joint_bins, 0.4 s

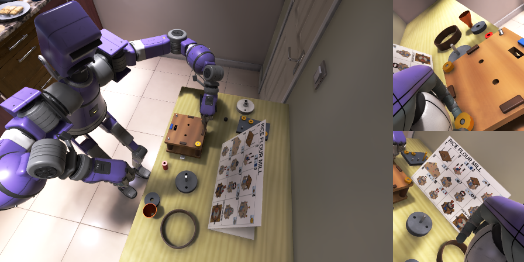R joints 137 69 -79 114 102 -77 12, 461 -214 1162, -1 0 -100, 80 61 -1, 28, tips 15 17 124, 15 76 125, 6 44 74, -10 40 66. L joints 106 66 -78 97 110 -64 -44, 510 244 973, 1 0 -100, -36 93 0, 7, tips 15 -32 123, 15 -64 124, 7 -45 63, -10 -44 55. Torso joints 420. Base. Camera 771 -305 1786, -27 48 -83, 86 50 1

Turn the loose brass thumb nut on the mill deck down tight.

128 127 128 127 128 128 128 74 128 128 128 128 128 128 128 128 128 128 128 128 127 120 131 114 138 114 102 0 128 128 128 128 128 128 128 128 128 128 128 128 128 128 128 128
